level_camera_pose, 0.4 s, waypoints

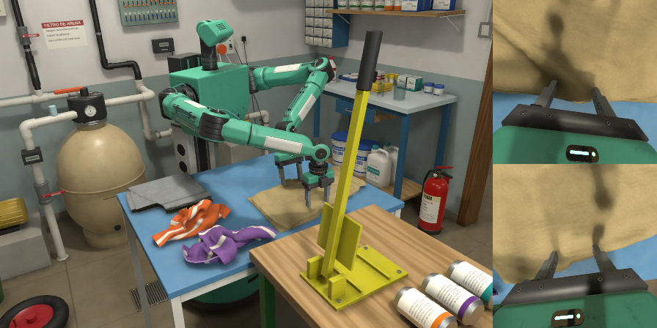R 226 736 1277, 0 100 0, 90 0 43, 69. L 150 733 1456, 10 98 -19, -90 1 -43, 70. Base. Camera 1586, -2 41 91, 100 5 0
R557684569500600500590500543069 L537683614510598481410501457070 B500500500

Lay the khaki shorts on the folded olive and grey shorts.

R557688570500600500590500543069 L537687614510598481410501457070
